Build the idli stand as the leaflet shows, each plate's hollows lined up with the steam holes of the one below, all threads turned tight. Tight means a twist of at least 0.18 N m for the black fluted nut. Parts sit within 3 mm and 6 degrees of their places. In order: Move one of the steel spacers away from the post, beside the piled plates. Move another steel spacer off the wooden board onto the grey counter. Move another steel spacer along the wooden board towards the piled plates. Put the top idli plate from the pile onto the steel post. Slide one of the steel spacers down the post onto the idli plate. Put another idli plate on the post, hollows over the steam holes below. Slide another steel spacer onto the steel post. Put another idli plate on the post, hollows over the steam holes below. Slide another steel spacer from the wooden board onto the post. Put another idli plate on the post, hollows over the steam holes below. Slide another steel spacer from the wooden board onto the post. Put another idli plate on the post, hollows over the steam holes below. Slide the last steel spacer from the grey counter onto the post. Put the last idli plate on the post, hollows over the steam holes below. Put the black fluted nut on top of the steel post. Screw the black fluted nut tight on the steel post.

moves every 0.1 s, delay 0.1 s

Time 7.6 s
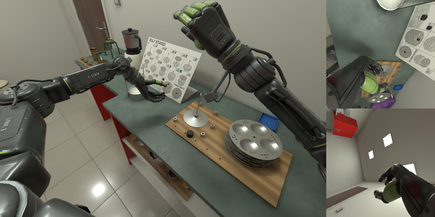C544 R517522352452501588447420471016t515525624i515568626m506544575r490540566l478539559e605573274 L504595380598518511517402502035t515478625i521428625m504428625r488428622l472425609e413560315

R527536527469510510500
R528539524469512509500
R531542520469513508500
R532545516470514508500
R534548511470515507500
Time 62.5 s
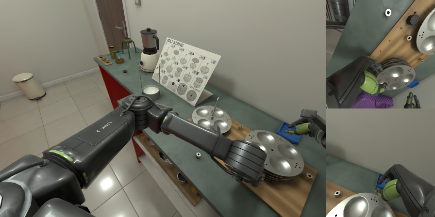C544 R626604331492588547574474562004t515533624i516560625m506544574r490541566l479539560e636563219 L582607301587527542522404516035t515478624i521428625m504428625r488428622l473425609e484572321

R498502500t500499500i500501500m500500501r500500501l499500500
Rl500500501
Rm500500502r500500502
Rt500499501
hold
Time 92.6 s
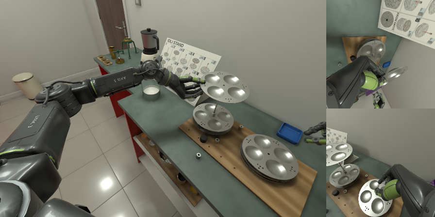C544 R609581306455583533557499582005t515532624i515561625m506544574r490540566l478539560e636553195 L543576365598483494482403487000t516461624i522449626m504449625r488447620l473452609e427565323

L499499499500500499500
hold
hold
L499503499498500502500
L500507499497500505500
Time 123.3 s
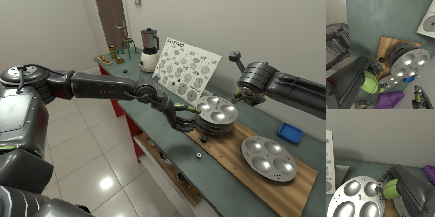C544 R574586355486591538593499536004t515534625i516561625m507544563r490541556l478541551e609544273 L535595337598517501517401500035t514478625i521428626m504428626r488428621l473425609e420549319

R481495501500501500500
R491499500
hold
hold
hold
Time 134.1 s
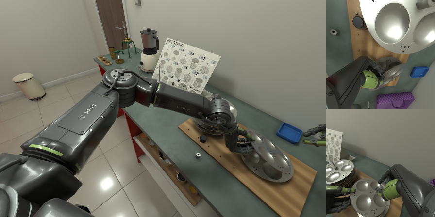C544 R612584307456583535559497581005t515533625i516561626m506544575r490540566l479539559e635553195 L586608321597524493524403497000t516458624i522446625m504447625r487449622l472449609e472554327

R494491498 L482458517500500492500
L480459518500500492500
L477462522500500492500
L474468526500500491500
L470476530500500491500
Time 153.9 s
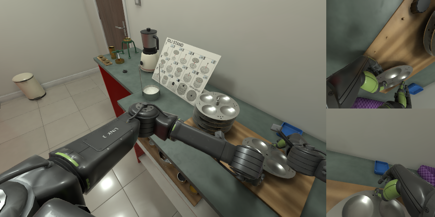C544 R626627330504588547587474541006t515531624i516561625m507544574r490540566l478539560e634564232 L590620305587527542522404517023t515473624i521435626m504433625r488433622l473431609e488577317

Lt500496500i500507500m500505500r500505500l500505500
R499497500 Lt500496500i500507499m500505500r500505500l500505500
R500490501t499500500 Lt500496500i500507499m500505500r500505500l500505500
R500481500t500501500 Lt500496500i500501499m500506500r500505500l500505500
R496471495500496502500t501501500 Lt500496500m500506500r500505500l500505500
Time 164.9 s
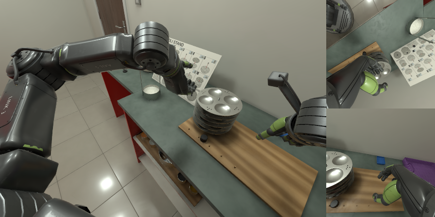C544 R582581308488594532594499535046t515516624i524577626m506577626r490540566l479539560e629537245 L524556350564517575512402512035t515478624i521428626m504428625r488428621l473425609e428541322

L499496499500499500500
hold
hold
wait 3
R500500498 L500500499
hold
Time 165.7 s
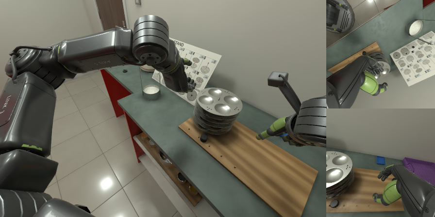C544 R582581308489594532594499535046t515516624i524577626m506577626r490540566l479539560e629537245 L524555350563518576512402513035t515478624i521428626m504428625r488428621l473425609e428540322

hold
hold
B500502499
B502508494
B505517487
B508526479
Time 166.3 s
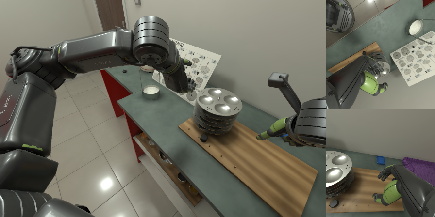C544 R582582308488594532594500535046t515516624i524577626m506577626r490540566l479539560e628537245 L524555350563518576512402513035t515478624i521428626m504428625r488428621l473425609e428540323

B510534473
B512542468
B514548463
B517554458
B518557455
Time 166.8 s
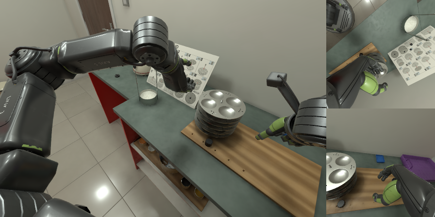C544 R582582308488594532594499535046t515516624i524577626m506577626r490540566l479539560e628537245 L524555351563518576512402513035t515478624i521428626m504428625r488428621l473425609e428540323

B519560452
L499499500 B520562451
B520564450
B520563451
B519560452
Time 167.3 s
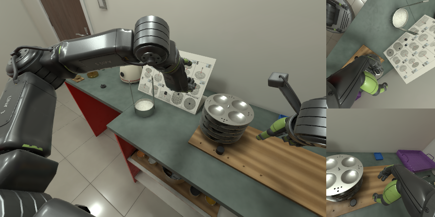C544 R582582308488594532594499535046t515516624i524577626m506577626r490540566l479539560e629537245 L524555351563518576512402513035t515478624i521428626m504428625r488428621l473425609e428540323

B518557455
B516553458
L502499498500500500500 B515548462
B513541468
B510534474
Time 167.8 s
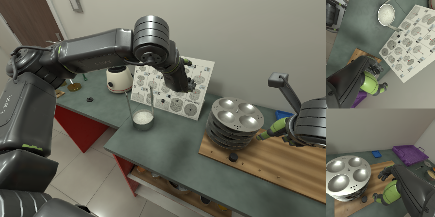C544 R582582308489594532594499535046t515516624i524577626m506577626r490540566l479539560e628537244 L524555350563518576512402513035t515478624i521428626m504428625r488428621l473425609e429540324

B507525480
B505517486
B502508494
L502498497
hold
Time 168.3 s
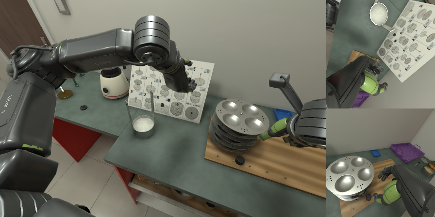C544 R583582307489594532594499535046t515516624i524577626m506577626r490540566l479539560e630537243 L524555350563518576512402513035t515478624i521428626m504428625r488428621l473425609e430539322

hold
hold
R498499501
hold
hold
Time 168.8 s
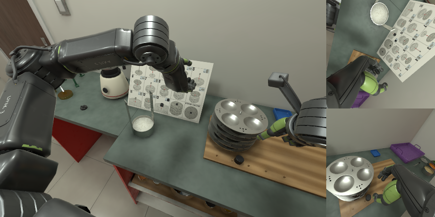C544 R582582308488594532594499535046t515516624i524577626m506577626r490540566l479539560e629537244 L524555350563518576512402513035t515478624i521428626m504428625r488428621l473425609e428540322

hold
R499507497500502500500
R499517497500503500500
R498528496500505500500
R498537495501507500500
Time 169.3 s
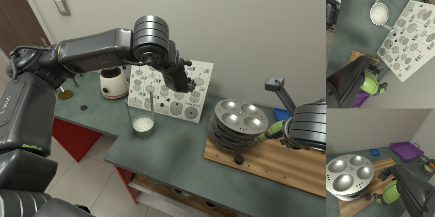C544 R582585308489594532594499533046t515516624i524577626m506577626r490540566l479539560e629538246 L524555350563518576512402513035t515478624i521428626m504428625r488428621l473425609e428540323

R497544494501508500500e496521515
R497547494500508500500e495522516
R497543497500507500500
R497536501500504500500
R498526504
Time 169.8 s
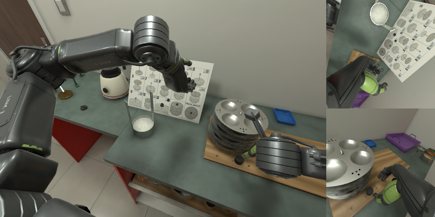C544 R581611306494594534598499519046t515516624i524577626m506577626r490540566l479539560e626553255 L524556350563518576512402513035t515478624i521428626m504428625r488428621l473425609e428540322

R499516504
R499508502
hold
hold
hold
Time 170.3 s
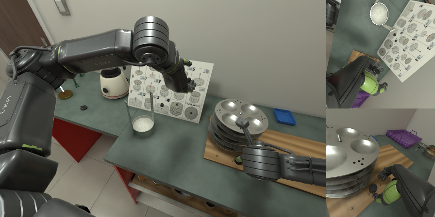C544 R580618308494594534598499519046t515516624i524577626m506577626r490540566l479539560e625556256 L524556350563518576512402513035t515478624i521428626m504428625r488428621l473425609e428540322

hold
hold
R500498499
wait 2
R500499499
hold
R500500499
R500507501
R500514504e496505505
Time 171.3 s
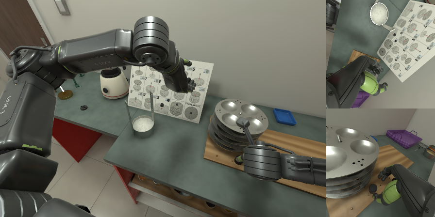C544 R581619308494594534598500519046t515516624i524577626m506577626r490540566l479539560e625556256 L524556350563518576512402513035t515478624i521428626m504428625r488428621l473425609e428540322

R499518505
R499518505
R499516505
R499512504
R499506501
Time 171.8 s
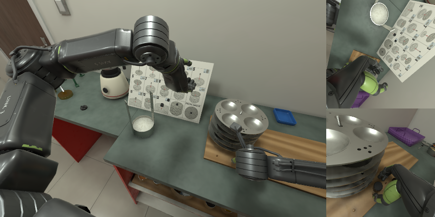C544 R580627311494594534598499519046t515516624i524577626m506577626r490540566l479539560e623560258 L524555350563518576512402513035t515478624i521428626m504428625r488428621l473425609e428540322

hold
Ri500494500m500495500
hold
Ri500494500m500495500
Ri500494500m500495500
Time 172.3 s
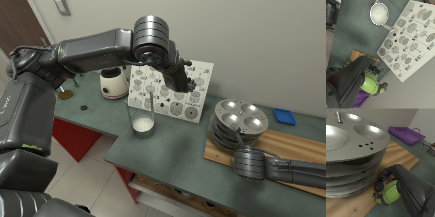C544 R580628311494594534598499519042t515516624i524572626m506574625r490540566l479539560e623561259 L524555350563518576512402513035t515478624i521428626m504428625r488428621l473425609e428540322

Ri500494500m500495500
Ri500494500m500495500
Ri500494500m500495500
Ri500494500m500495500
Ri500494500m500495500
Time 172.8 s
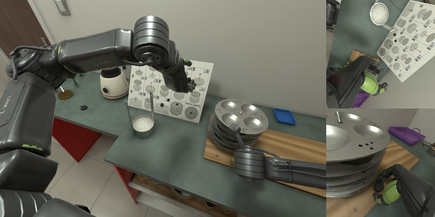C544 R580628311494594534598499519035t515516624i524563626m507567625r490540566l479539560e623561259 L524555350563518576512402513035t515478624i521428626m504428625r488428621l473425609e428540322

Ri500494499m500495500
Ri500493499m500495500
Ri500494500m500495500
Rm500495500
Ri499496500m500495500
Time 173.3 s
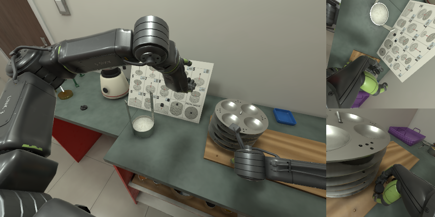C544 R580628311494594534598499519027t515515624i524554626m507560625r490540566l479539560e623561259 L524555350563518576512402513035t515478624i521428626m504428625r488428621l473425609e428540322

Rm500495500
Rt500504500m499499500
Rt501512499i499496498m499497498r500500499l500500499
Rt501520497i498493497m499494497r500500497l500500497
R500499499t502524495i498491496m499491495
R500491499r500500497l501500497
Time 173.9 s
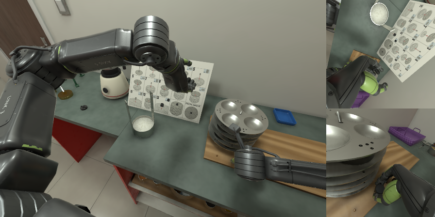C544 R580628311494594534598500519021t515518624i523551625m506557625r490540564l479539558e623561259 L524555350563518576512402513035t515478624i521428626m504428625r488428621l473425609e428540322

R500482498t502523495i498490496m500489495r500500497
R500472496500497500500l500500498e504482495
R499464494500492500500r500500497l500500498e509477489
R498458494500487500500e513474480
R497455493500484500500r500500497l500501498e514473475
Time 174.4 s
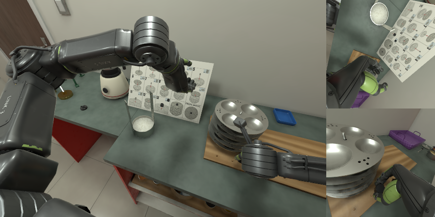C544 R580617310492594534597500524020t515519624i525550625m507557625r491540560l479539555e625554255 L524556350563518576512402513035t515478624i521428626m504428625r488428621l473425609e428540322

R497452492500483500500e512474472
R497450493500482500500e513476468
R497451493500482501500r499501499l500501498e511479466
R497452493501482500500e510483466
R497452493500482500500e507485468
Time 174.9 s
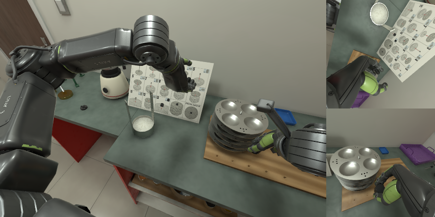C544 R578592306481594529585500553020t514519624i525550625m508557625r490540558l479541552e632541240 L524555350563518576512402513035t515478624i521428626m504428625r488428621l473425609e428540322

R497451493500482500500r500501499l500501499e505487470
R496451493500481500500e503489474
R496452493500481500500
R497451493500482500500t503522495r500502499
R497452494500482500500
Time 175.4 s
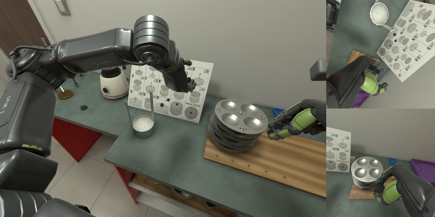C544 R576563302472594521559500581020t514519624i525550625m508557625r490542556l478542550e634533224 L524555350563518576512402513035t515478624i521428626m504428625r488428621l473425609e428540323

R498455499500481500500
R499458506500481500500
R502463518500482500500
R504469528501482500500e494491519
R506476535501482500500
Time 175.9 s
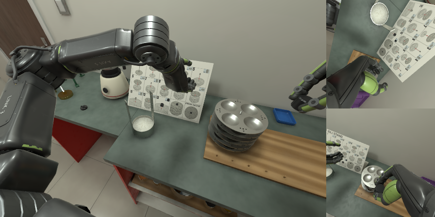C544 R576542304467594511531500595019t515519624i525550625m508557625r490543556l478542550e633530226 L524555350563518576512402513035t515478624i521428626m504428625r488428621l473425609e428540323

R507482537500482500500
R507496535500482500500
R507510531501482499500
R507525526501482499500
R506535523501482500500
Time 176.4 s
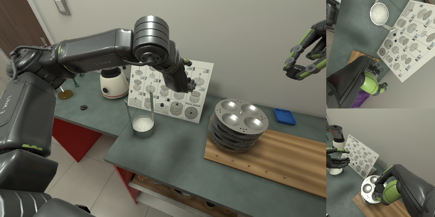C544 R580539324465594497493500600019t515519624i525550625m508557625r490543556l478542550e629532242 L524555350563518576512402513035t515478624i521428626m504428625r488428621l473425609e428540322

R506541521501482500500e498521517
R506542521501482500500e496520519
R506542521500482500500
R505542521501482500500
R505542521501482499500
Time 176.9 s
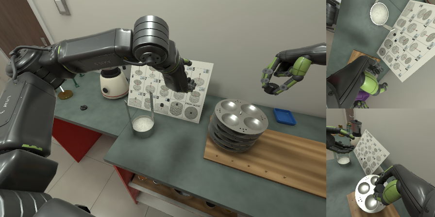C544 R583559335467593487463500593019t515519624i525550625m508557625r490543556l478542550e627541251 L524555350563518576512402513035t515478624i521428626m504428625r488428621l473425609e428540322

R505541520500483499500t504523495m498488494
R504535517501485499500
R503530514501487500500
R503521510501490500500
R502514506500493499500
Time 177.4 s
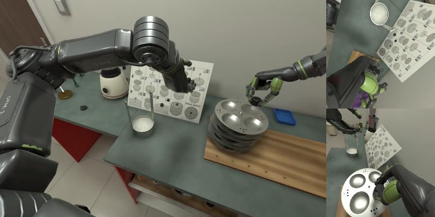C544 R586580345472594478437500578019t517519624i525550625m507557625r490543556l478542550e618551265 L524556350563518576512402513035t515478624i521428626m504428625r488428621l473425609e428540322

R500506502
R499501500t501522495
hold
hold
R493499495
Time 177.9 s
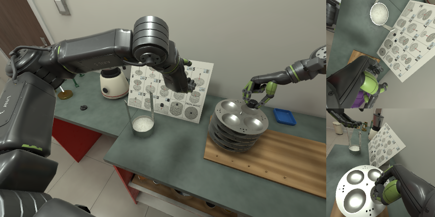C544 R587584347474594476433500574019t516519624i525550625m507557625r490543556l478542550e614553269 L524555350563518576512402513035t515478624i521428626m504428625r488428621l473425609e428540322

R486499492e506500493
R481499489e508499491
R479498488
R483503490
R489506493
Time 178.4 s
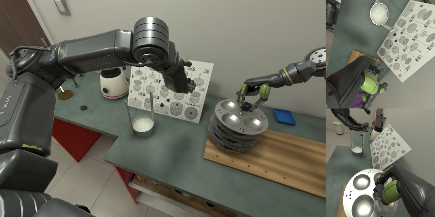C544 R578585343475594477433500574019t516519624i525550625m507557625r490543556l478542550e618554264 L524556350563518576512402513035t515478624i521428626m504428625r488428621l473425609e428540322

R495508497
R499508499t500523495i496491497m499489495
R500508499
R500507499
R500504499
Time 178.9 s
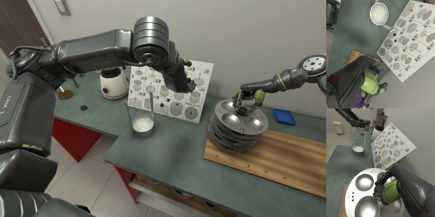C544 R577589342474594476433500574020t516519624i524551626m507557625r490543556l478542550e619556264 L524556350563518576512402513035t515478624i521428626m504428625r488428621l473425609e428540322

hold
hold
R502502500500514500500
R503502500500529500500e519496475
R505502499500537500500e521487470 Le500501500
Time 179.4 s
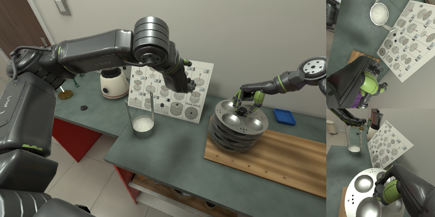C544 R577590342471594481444500583020t516518624i523550626m507556625r490543556l478542550e621556262 L524556350563518576512402513035t515478624i521428626m504428625r488428621l473425609e429540322

R505502498500538500500e517482472
R504502498500539501500e512484478
R504502497500538501500e507485485
R503502497500537500500e502483493
R502503496499537500500
